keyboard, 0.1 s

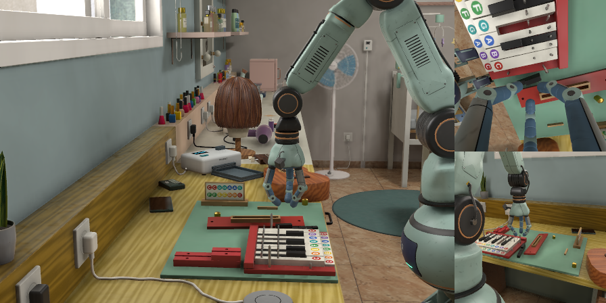R 148 421 1472, 0 100 0, -69 0 73, 29, tips 0 -23 147, 19 11 146, -20 11 147. Base. Camera 521, 0 20 98, 100 1 0

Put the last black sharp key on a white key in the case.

> a1 f3 w3 e8
